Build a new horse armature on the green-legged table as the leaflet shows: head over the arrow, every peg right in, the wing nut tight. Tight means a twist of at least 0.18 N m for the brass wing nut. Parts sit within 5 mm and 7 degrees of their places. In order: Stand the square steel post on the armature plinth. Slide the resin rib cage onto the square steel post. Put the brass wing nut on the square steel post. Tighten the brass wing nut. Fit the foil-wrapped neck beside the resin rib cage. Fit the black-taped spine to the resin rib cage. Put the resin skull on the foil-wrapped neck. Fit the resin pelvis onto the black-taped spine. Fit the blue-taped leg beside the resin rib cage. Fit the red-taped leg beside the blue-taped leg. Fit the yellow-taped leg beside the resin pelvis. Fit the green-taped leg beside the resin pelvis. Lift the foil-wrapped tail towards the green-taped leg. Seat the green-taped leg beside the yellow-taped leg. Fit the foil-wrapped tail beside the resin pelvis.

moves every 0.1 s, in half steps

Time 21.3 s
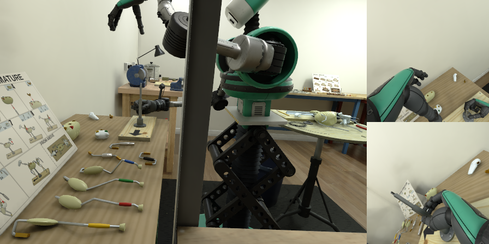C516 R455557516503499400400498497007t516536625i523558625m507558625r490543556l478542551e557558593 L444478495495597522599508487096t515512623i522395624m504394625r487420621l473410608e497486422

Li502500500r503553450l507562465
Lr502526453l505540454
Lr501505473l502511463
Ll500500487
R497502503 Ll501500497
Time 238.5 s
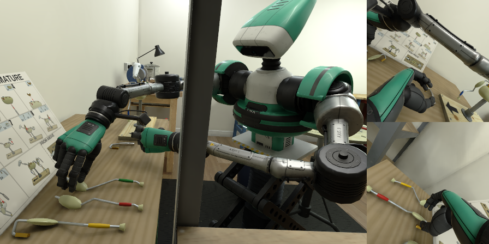C516 R444569366475596485487482403034t515523625i524571625m506571625r490540566l479539559e487528475 L473565438462522590593510537023t515472624i524435626m506435625r490460566l479461560e585553358

hold
hold
L500498500
R500498500
R499502499
R500508497
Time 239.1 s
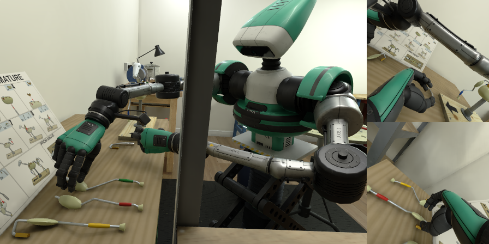C516 R444569366475596486487482403034t515523625i524571625m506571625r490540566l479539559e487528475 L473565438462522590593510536023t515472624i524435626m506435625r490460566l479461560e584553358

R499518496
R496528493501500501500
R495532494
R495532494
R495524497
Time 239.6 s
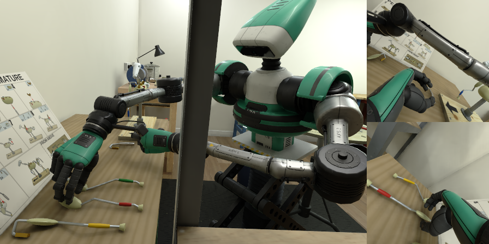C516 R443576364475596486487483402034t515523625i524571625m506571625r490540566l479539559e490531472 L473565438462522590593510536023t515472624i524435626m506435625r490460566l479461560e584553358

R496520496
R496514498
R499510499
R497504500
hold
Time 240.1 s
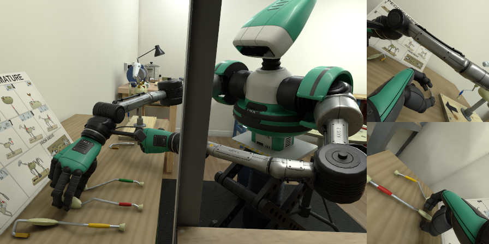C516 R442579364475596486487482402034t515523625i524571625m506571625r490540566l479539559e491533470 L473565438462522590593510536023t515472624i524435626m506435625r490460566l479461560e584553358

R500500500
hold
Rt500507500i500496500m500495500
hold
Ri500496500m500495500
Rt500506500i500496500m500495500
Rt500505500i500496500m500495500
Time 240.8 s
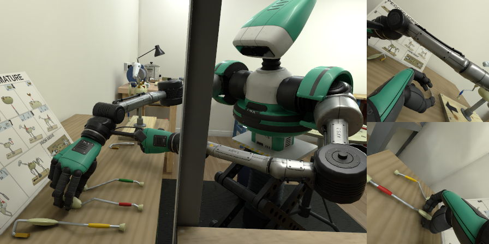C516 R442580364475596486487482402021t515530625i524567625m506565625r490540566l479539559e491533470 L473565438462522590593510536023t515472624i524435626m506435625r490460566l479461560e584553358

Rt500505500i500496500m500495500
Rt500505500i500495500m500495500
Rt500506500i500495500m500495500
Rt500501499i500495500m500500499
Rt500504499i500499500m500498499
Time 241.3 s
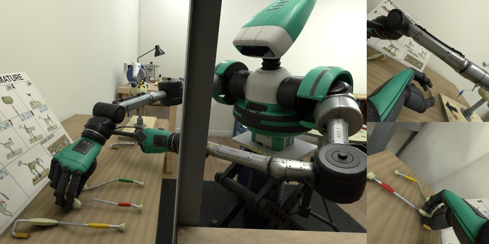C516 R442579364475596486487482402012t515534625i524561626m507560626r490540566l479539559e491533470 L473565438462522590593510536023t515472624i524435626m506435625r490460566l479461560e584553358

Rt501509497i499498499m500496498r500500499l500500499
Rt502514496i499496498m499493498r500500497l500500497
Rt502514495i499494497m499493497l501500497
Rt501513496i499493498m499493497r500500497
Ri499493498m500493497r500500497l501501498
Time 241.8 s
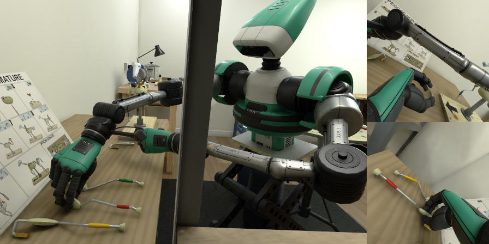C516 R442579364475596486487482402009t515537624i524561625m506560625r490540563l479539557e491533470 L473565438462522590593510536023t515472624i524435626m506435625r490460566l479461560e584553358

Rl500500498
Rr500500497l500500498
Rr500500497l500500498
R500496500
R500490500r500501497l500501498
R500474500
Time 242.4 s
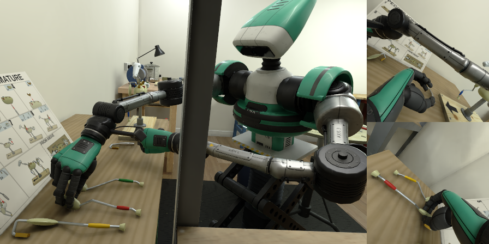C516 R442579364475596486487482402008t515537624i524561625m506560625r490540558l479540553e491533470 L473565438462522590593510536023t515472624i524435626m506435625r490460566l479461560e584553358

R503456500500502500500
R501434501500502503500r499501499l500501499e490462509
R503418503501502504500
R501402507501502507500
R502394509501504510500r500502499l500501499
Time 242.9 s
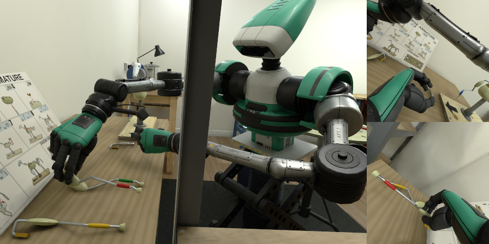C516 R442562364472595487486482403008t515537624i524561625m506560625r490542557l478541551e489524472 L473565438462522590593510536023t515472624i524435626m506435625r490460566l479461560e584553358

R504390510499504511500
R504390510501504513500
R504392510501504513500e502444509
R504392510501504513500e507442505
R504390510501504513500e511444501
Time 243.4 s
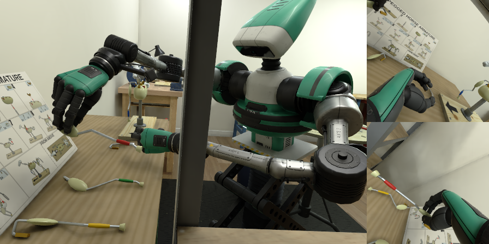C516 R443534367461591488484481403008t515537624i524561625m506560625r490543556l478542551e488510475 L473565438462522590593510536023t515472624i524435626m506435625r490460566l479461560e584553358

R504388510501504513500e516448497
R504390510501504513500e520448495
R504392510501504513500
R504390510501504513500
R505394512499504514500
